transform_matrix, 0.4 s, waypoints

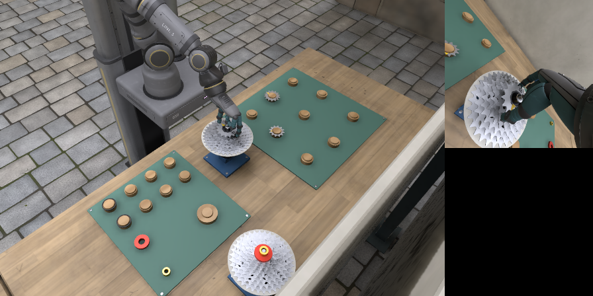R 429 -33 145, -2 -7 -100, 100 -1 -1, 44, tips 13 1 105, 12 77 106, 5 37 58. Base. Camera 915 -550 892, -45 46 -77, 70 71 1
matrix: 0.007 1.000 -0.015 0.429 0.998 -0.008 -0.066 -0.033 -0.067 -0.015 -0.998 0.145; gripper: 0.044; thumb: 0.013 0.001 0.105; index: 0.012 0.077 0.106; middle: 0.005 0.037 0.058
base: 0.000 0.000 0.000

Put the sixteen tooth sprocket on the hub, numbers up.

matrix: -0.001 1.000 -0.014 0.429 0.994 0.000 -0.106 -0.033 -0.106 -0.014 -0.994 0.143; gripper: 0.029; thumb: 0.013 0.004 0.104; index: 0.013 0.073 0.105
